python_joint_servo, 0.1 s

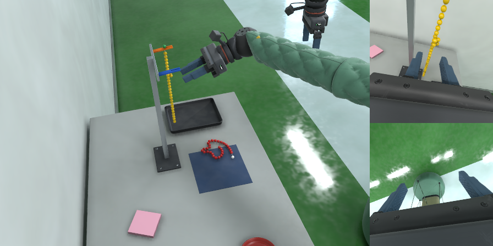R joints 114 51 -91 121 -69 97 -109, 616 -182 217, 0 0 -100, 0 -100 0, 110. L joints 113 21 -108 82 42 -65 87, 1063 44 278, 92 16 -36, 17 -98 0, 38. Torso joints 460. Camera 1014 1005 879, 6 -77 -64, -100 0 -9
right.servo_j([1.982, 0.883, -1.591, 2.105, -1.201, 1.690, -1.900])
right.gripper.move(0.110)
left.servo_j([1.966, 0.370, -1.886, 1.424, 0.739, -1.141, 1.521])
left.gripper.move(0.038)
torso.move(0.460)

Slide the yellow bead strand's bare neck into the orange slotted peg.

right.servo_j([1.982, 0.884, -1.591, 2.106, -1.201, 1.690, -1.899])
left.servo_j([1.932, 0.351, -1.906, 1.376, 0.665, -1.110, 1.558])
